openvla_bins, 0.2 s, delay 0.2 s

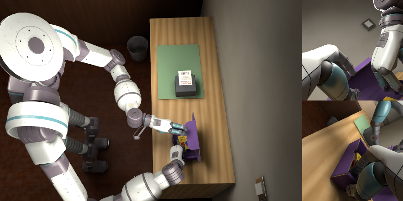R 172 312 1547, 44 34 83, -7 -91 41, 7, tips 21 40 153, 30 67 155, 6 68 155. L 153 170 1501, 81 33 49, -55 14 82, 40, tips 21 -29 153, 30 -88 154, 6 -90 154. Base. Camera 2393, -3 -42 -91

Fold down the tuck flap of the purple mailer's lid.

128 127 127 128 128 128 33 128 124 128 128 133 128 128 133 128 128 127 128 130 128 129 83 128 128 128 128 128 128 127 129 128 128 128 128
